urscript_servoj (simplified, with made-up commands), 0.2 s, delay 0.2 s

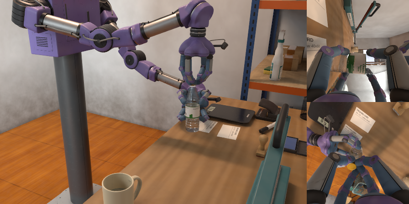R joints 70 -13 41 52 -144 168, 768 -98 215, 0 0 -100, -19 -98 0, 12, tips 0 -26 178, 7 -7 172, 2 5 171, -13 12 173. L joints 40 -8 38 -113 79 -82, 762 -90 92, 30 -95 1, 66 21 72, 78, tips 0 48 176, 49 1 178, 0 -50 177, -49 -2 177. Camera 1124 -1132 530, -44 83 -35, 88 47 0
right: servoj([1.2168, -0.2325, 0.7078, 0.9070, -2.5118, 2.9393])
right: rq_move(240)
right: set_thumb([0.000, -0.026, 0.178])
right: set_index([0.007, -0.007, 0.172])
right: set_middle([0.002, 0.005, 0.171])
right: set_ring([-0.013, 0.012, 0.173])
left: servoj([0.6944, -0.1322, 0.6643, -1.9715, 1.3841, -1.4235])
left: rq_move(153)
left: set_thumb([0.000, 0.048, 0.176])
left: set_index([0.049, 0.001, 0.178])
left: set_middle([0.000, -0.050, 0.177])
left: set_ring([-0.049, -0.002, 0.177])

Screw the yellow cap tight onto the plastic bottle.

right: servoj([1.2140, -0.2366, 0.7124, 0.9081, -2.5151, 2.9449])
right: rq_move(255)
right: set_thumb([0.000, -0.021, 0.175])
right: set_index([0.005, -0.006, 0.170])
right: set_middle([0.001, 0.004, 0.169])
right: set_ring([-0.011, 0.008, 0.172])
left: servoj([0.6931, -0.1382, 0.6739, -1.9922, 1.3657, -1.3872])
left: rq_move(172)
left: set_thumb([0.000, 0.037, 0.173])
left: set_index([0.031, -0.012, 0.171])
left: set_middle([0.010, -0.034, 0.172])
left: set_ring([-0.036, 0.011, 0.174])
